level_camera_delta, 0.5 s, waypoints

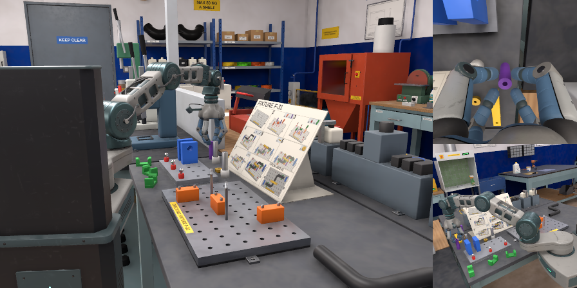R -23 316 1500, 0 100 0, 45 0 89, 37, tips 0 -28 157, 28 0 157, 0 28 157, -28 0 157. Base. Camera 401, 0 22 98, 100 1 0

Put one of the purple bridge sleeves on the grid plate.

R500514500500500500494t500506500i494500500m500495500r506500500
